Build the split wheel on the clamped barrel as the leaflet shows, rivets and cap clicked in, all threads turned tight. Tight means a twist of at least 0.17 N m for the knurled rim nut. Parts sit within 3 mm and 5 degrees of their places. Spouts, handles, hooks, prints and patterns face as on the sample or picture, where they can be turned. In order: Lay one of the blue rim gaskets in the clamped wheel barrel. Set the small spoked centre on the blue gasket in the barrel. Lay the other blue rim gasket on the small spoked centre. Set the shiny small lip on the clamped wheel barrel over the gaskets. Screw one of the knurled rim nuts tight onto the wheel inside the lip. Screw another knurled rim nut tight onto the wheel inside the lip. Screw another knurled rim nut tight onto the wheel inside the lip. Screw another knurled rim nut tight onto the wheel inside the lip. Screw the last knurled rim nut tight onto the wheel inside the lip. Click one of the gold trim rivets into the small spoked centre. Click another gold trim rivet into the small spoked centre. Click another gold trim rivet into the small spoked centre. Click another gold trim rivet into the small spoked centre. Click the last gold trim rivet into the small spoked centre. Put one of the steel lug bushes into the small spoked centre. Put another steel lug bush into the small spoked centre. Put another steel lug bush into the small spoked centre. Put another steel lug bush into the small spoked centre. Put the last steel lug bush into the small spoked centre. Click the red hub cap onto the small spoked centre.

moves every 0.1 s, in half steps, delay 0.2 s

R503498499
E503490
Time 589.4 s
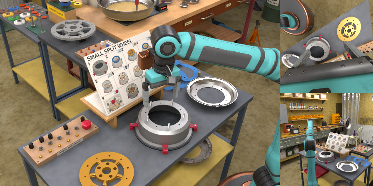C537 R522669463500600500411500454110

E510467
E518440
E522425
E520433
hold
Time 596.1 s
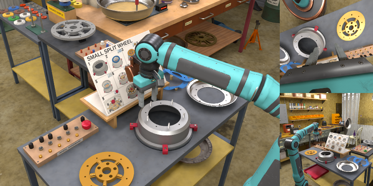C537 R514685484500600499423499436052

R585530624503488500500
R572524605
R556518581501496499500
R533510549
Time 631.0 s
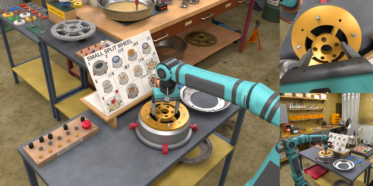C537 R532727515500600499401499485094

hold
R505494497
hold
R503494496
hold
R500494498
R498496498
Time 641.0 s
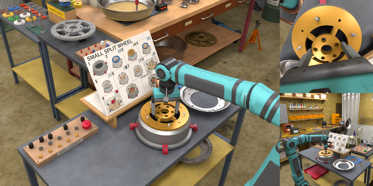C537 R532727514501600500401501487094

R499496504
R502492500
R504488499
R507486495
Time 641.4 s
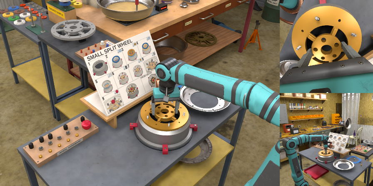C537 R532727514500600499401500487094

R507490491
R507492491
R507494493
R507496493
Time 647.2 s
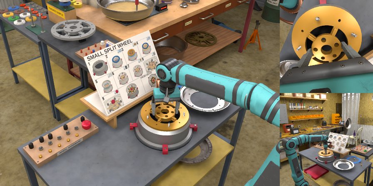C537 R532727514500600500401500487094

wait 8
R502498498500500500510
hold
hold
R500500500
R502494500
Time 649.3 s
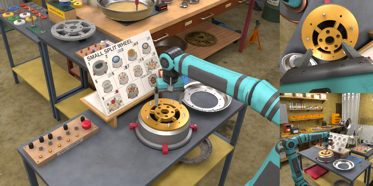C537 R537715519501600500401501485097

R572494644500472500500
R564500650502472500493
R552504655502472499500
R539504659503472499492
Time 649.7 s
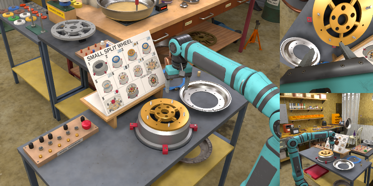C537 R549710542500600499405500470075

R526504662501470498500
R515504665500470500492
R504504664502470501500
R497504664502470501493
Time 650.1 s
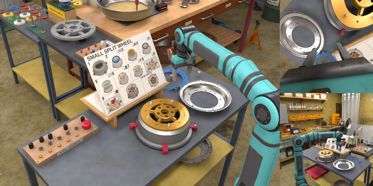C537 R555711564501600499410500457067

R487502661503472499500
R478502660501472498495
R471502653501474498500
R470502638500478500500
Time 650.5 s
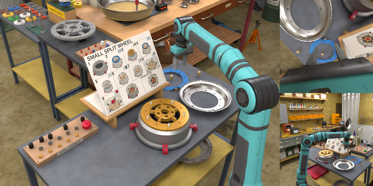C537 R555712591500600499418500443052

R474502613502486501500
R480500581
R488500546
R494498519
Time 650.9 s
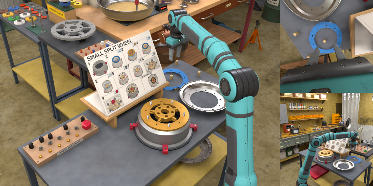C537 R550713616501600499427500432047

hold
hold
hold
hold
hold
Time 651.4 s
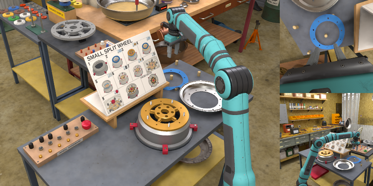C537 R549713621500600500427500432047

R498498496
hold
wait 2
R513512498501506499500
R530528498503516500497
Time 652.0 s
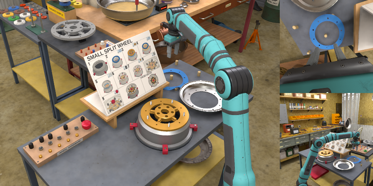C537 R549713620500600500427500432047

R555554499504534501500
R574572501507548504500
R583586502509560505500
R581592502508562506500
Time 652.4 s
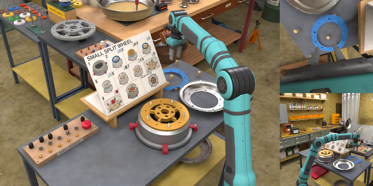C537 R555720621500600502418501443044

R568592502509558505500
R556588503506550505497
R540576502505534504500
R525564501
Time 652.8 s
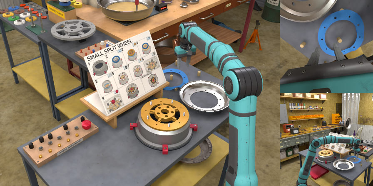C537 R567735621498600506404500473041

R512542501502506500500
hold
hold
hold
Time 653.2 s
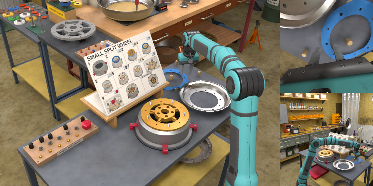C537 R570744622497600507402499481041

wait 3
R498508498
R498518498
R498528500
R500532500500502500500
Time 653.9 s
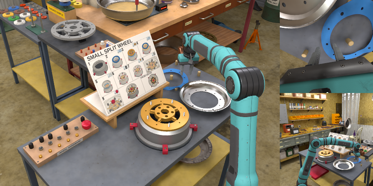C537 R570745622498600508402499481041

R500532500
R500530500
R498520500
hold
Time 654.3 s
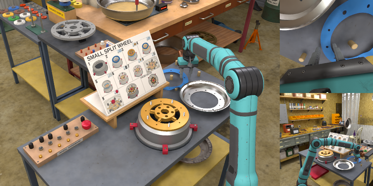C537 R570751622498600507402499482041

hold
hold
R500496498500500500497
R500496498500500500496
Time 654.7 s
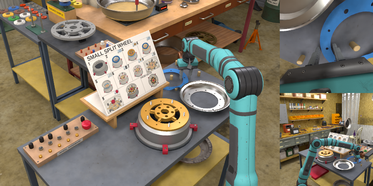C537 R570753623498600508402499482041

R500496498500500500497
hold
R498498498500500500497
hold
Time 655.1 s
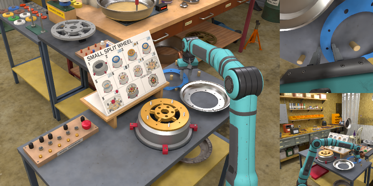C537 R570752623498600507402499482035

hold
hold
R500492498
R500484498
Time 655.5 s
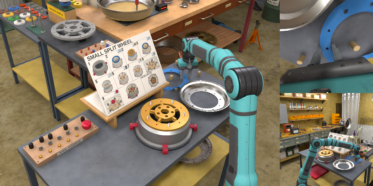C537 R570752623498600507402499482033

R498474498498500498500
R498464498495500493500
R494450497490500486500
R492438499484502479500
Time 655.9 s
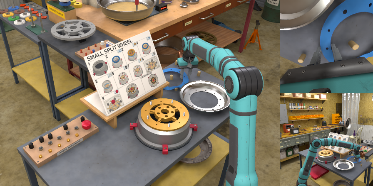C537 R570750622499600506402500482033

R486426499479502470500
R479418504476502465500
R470410507478502465500
R464406509479502470500
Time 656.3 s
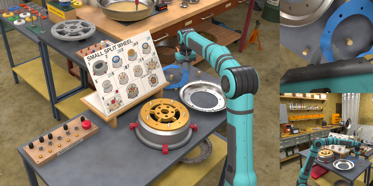C537 R568739623513599497402512482033

R455406512483502481500
R448406514488500489500
R450402515
R457392512
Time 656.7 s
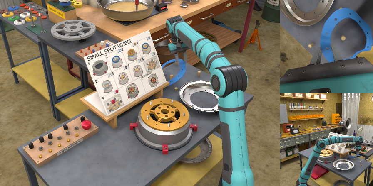C537 R562725625525596487405523481033

R466382507
R471376500
R487378483502496502500
R504384462504492503500
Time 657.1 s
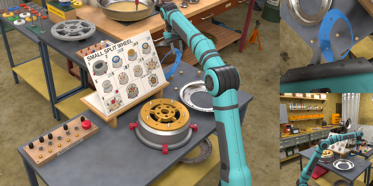C537 R556707627526595486405523480033

R529404432505486503500
R546424412506482501500
R555450398506478501500
R558462393506478500500
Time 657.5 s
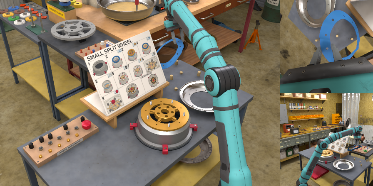C537 R558691619525596489406522475033

R554470389508476500500
R549472384508476501500
R538474378508476501500
R527474375509478499500
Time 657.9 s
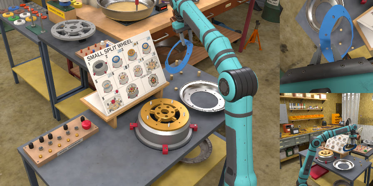C537 R567686602526596497410523464033

R514476375509478500500
R502478375507476499500
R488478373507476499500
R477480376508476498500
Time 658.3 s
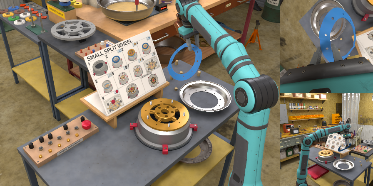C537 R570682582527596505415526453033

R463484378508476498500
R453486380507476497500
R442488386507478497500
R436488388508478496500
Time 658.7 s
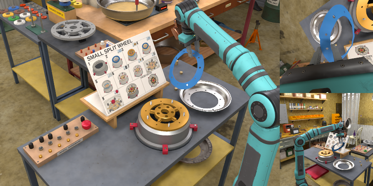C537 R567680565527596512422529445033

R427490395508478496500
R422492399507476495500
R417494403507478495500
R415494404507478496500
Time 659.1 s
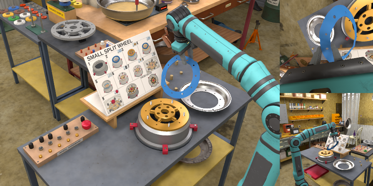C537 R554678545528594520431534436033

R415494406507478496500
R419494408506478495500
R427496420504482496500
R436496429503486497500
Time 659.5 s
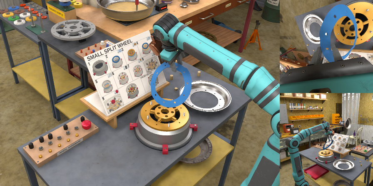C537 R542678532528592527440539430033

R446496441503490498500
R453496448502492499500
R457496452500494497500
R462496453
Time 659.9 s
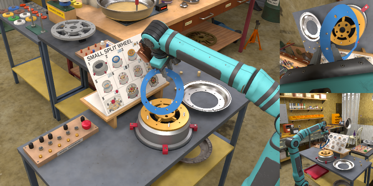C537 R532677521528591532447542426033

R465496456
R470498463
R480498475
R490498485
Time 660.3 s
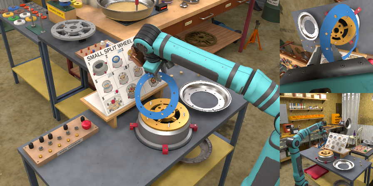C537 R525677513528590533449543425033

hold
hold
hold
hold
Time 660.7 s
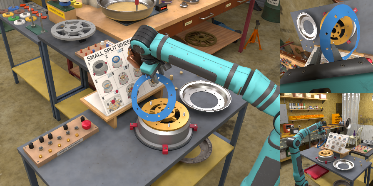C537 R523677511528590532449543425033

hold
R504498499
hold
R506498501
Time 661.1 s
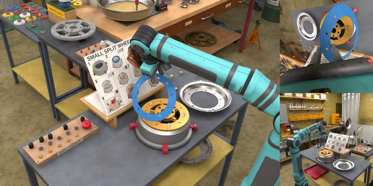C537 R523677511528590532449542425033

hold
hold
hold
hold
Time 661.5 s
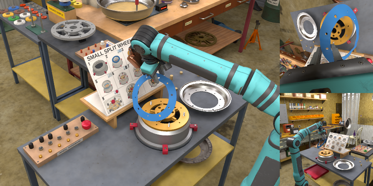C537 R523677511528590532449542425033

R503506498497502499500
R505514497496502498500
R505528497
R503538498496502498500
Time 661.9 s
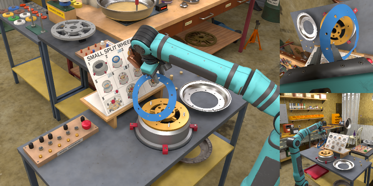C537 R524678511528591531449542425033

R507544503
R511546509
R524544520
R536538531
